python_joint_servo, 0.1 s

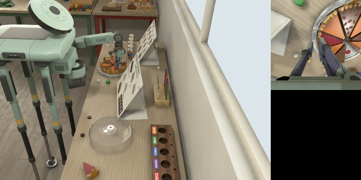R joints -113 100 75 110 76 100 151, 471 376 96, 0 0 -100, -50 87 0, 16. Torso joints 601. Base. Camera 624 -1328 1045, -1 82 -57, 100 3 2
arm.servo_j([-1.979, 1.743, 1.314, 1.924, 1.318, 1.742, 2.627])
arm.gripper.move(0.016)
torso.move(0.601)
base.move(0.000, 0.000, 0.000)

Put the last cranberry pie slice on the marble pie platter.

arm.servo_j([-1.968, 1.793, 1.239, 1.983, 1.229, 1.771, 2.520])
arm.gripper.move(0.026)
